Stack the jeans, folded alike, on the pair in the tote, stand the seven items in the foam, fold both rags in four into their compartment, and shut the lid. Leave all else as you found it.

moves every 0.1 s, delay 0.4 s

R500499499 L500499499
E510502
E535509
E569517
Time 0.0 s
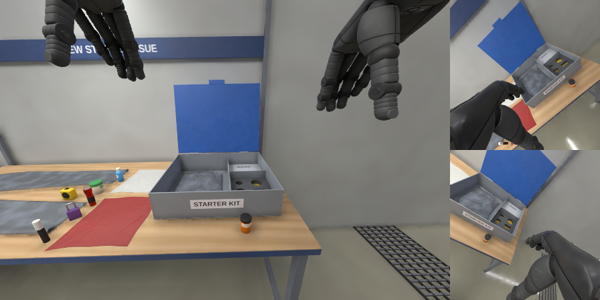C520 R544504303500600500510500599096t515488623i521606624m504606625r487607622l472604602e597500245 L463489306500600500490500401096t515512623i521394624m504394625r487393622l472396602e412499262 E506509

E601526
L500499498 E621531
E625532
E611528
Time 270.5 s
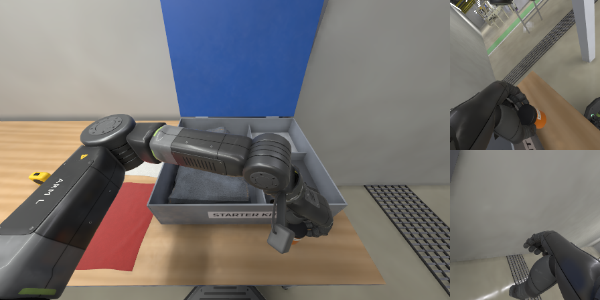C545 R633548317520595524562469572078t515500624i521593626m504593625r487593622l473592608e639550227 L544591281501600500402500517037t515480624i521428625m504428625r488435622l473433609e445551309 E500538

L499493520500487500500e498488498
L499496524500486500500
L499497528500485500500
L499498531500485500500
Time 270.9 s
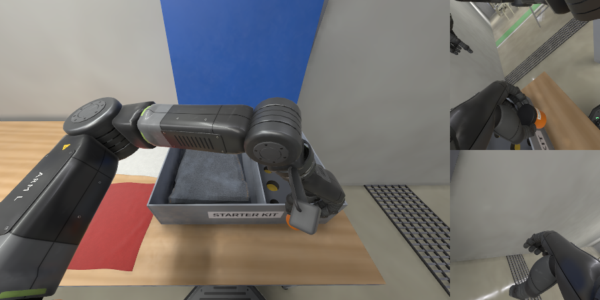C545 R633548317520595524562469572078t515500624i521593626m504593625r487593622l473592608e639550227 L544579285500600500400500505037t515480624i521428625m504428625r488435622l473433609e445542308 E500538

L499498532500485500500
L499499531500486500500
L499501532501486500500
L500504533501485500500
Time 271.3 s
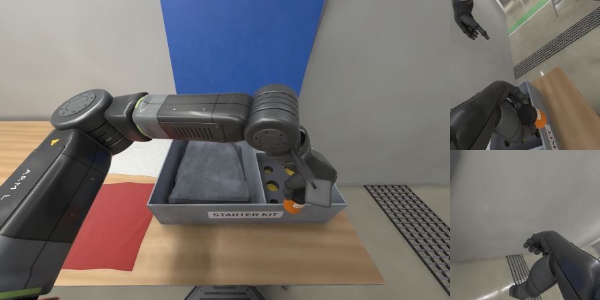C545 R633548317520595524562469572078t515500624i521593626m504593625r487593622l473592608e639550227 L544576295500600500401500484037t515480624i521428625m504428625r488435622l473433609e443539308 E500538

L500510533501485500500e504500500
L500515533500485499500e505501500
L499519528500486499500e505505501
L499521521501486500500
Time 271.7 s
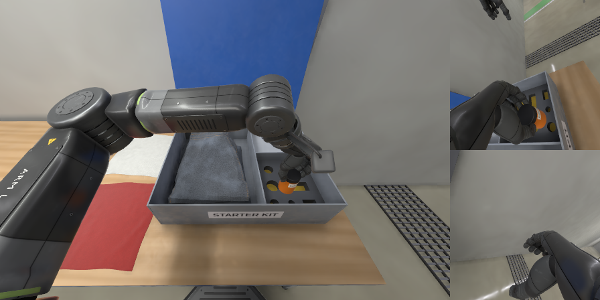C545 R633547317520595524562469572078t515500624i521593626m504593625r487593622l473592608e639550227 L544576306500600500406500467037t515480624i521428625m504428625r488435622l473433609e443538308 E500538

L499524510501490500500
L500525503
L499526499500499500500
L499525499
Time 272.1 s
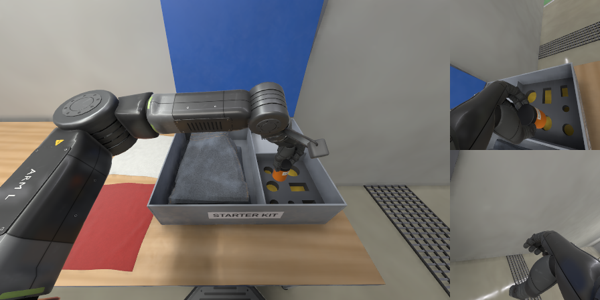C545 R633548317520595524562469572078t515500624i521593626m504593625r487593622l473592608e639550227 L545583322500600500416500445037t515480624i521428625m504428625r488435622l473433609e444540308 E500538

L499519499
L499514499
hold
hold
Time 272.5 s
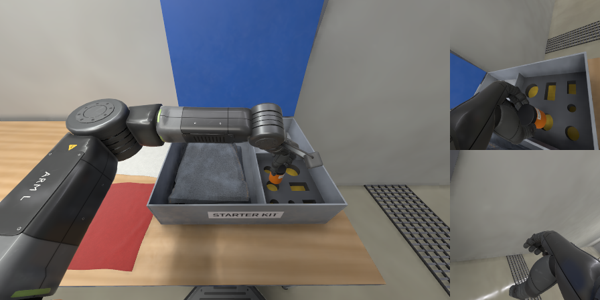C545 R633548317520595524562469572078t515500624i521593626m504593625r487593622l473592608e639550227 L545593324500600500421500438037t515480624i521428625m504428625r488435622l473433609e445544309 E500538

L499499499
hold
hold
L499500499
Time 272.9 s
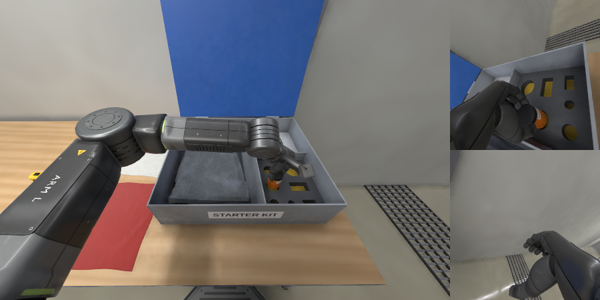C545 R633548317520595524562469572078t515500624i521593626m504593625r487593622l473592608e639550227 L545599324500600500421500438037t515480624i521428625m504428625r488435622l473433609e446548309 E500538

L500502498
L500504498
L500505498
L499505499
L499505500
L499504500
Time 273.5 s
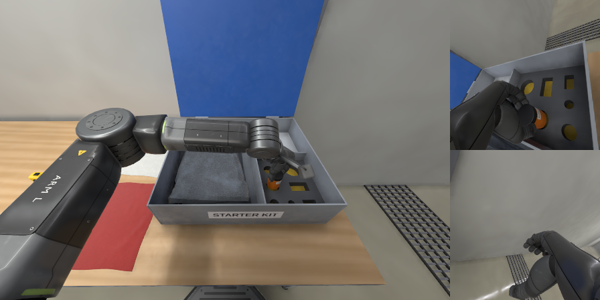C545 R633548317520595524562469572078t515500624i521593626m504593625r487593622l473592608e639550227 L545600324500600500422500438037t515480624i521428625m504428625r488435622l473433609e446548309 E500538

L499504500
L499505499
L499505499
L499505499
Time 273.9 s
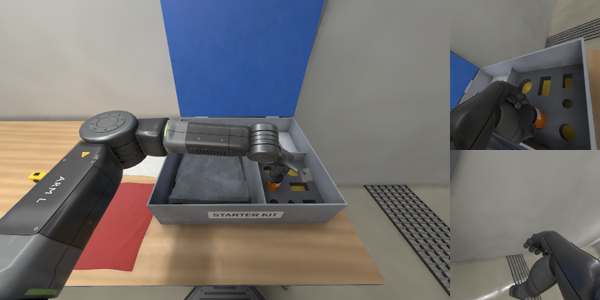C545 R633548317520595524562469572078t515500624i521593626m504593625r487593622l473592608e639550227 L545603324500600500421500438037t515480624i521428625m504428625r488435622l473433609e446550309 E500538

L499505499e502500500
L499505499
L499505499
L499505499
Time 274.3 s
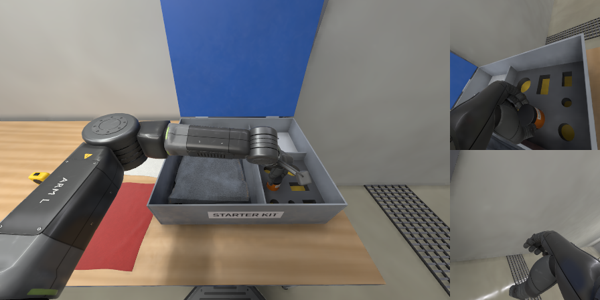C545 R633548317520595524562469572078t515500624i521593626m504593625r487593622l473592608e639550227 L545605324500600500422500438037t515480624i521428625m504428625r488435622l473433609e446552309 E500538

L499505500
L499499500
hold
L499499500
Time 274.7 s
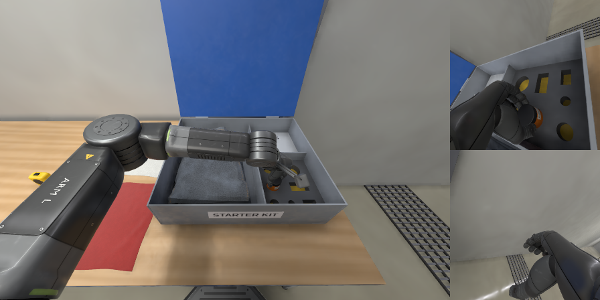C545 R633548317520595524562469572078t515500624i521593626m504593625r487593622l473592608e639550227 L545607324500600500421500438037t515480624i521428625m504428625r488435622l473433609e446552309 E500538

hold
hold
hold
Lt501490499i500506500m501504499
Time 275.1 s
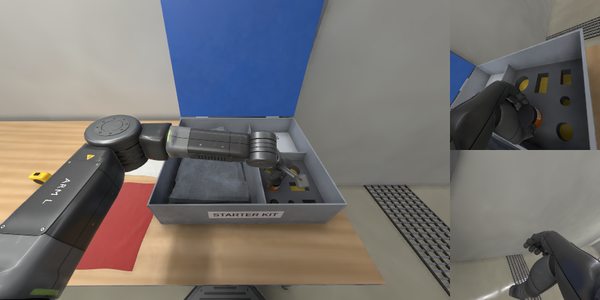C545 R633548317520595524562469572078t515500624i521593626m504593625r487593622l473592608e639550227 L545607324500600500421500438037t515480624i521428625m504428625r488435622l473433609e446552309 E500538

Lt500499500i500501500m500501500
Lt500501500i500499500m500499500r500499500l500499500
Lt500501500i500498500m500498500r500498500l500498500
Lt500502500i500498500m500498500r500497500l500497500
Lt500502500i500497500m500497500r500496500l500496500
Lt500506500i500494500m500494500r500490500l500490500
Lt500504500r500487500l500489500
Lm500496500r500490500l500491500
Ll500494500
Ll500497500
